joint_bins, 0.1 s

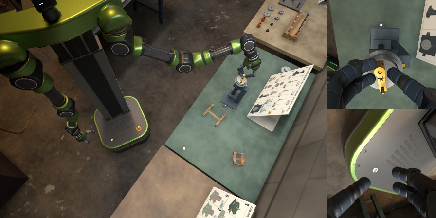R joints 101 -5 30 40 -41 95, 100 -253 403, -4 54 -84, -72 57 40, 29, tips 0 -24 145, 12 23 147, -12 23 146. L joints 69 52 65 27 -86 143, 378 852 1025, 2 0 -100, 90 43 2, 14, tips 0 16 145, 12 -15 147, -12 -15 146. Torso joints 580. Base. Camera 788 142 2042, -37 15 -92, 41 91 -2

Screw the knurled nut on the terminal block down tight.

128 128 128 128 128 128 58 128 128 128 128 128 128 128 128 128 126 127 129 118 129 141 12 128 127 128 128 128 128 128 128 128 128 128 128 128
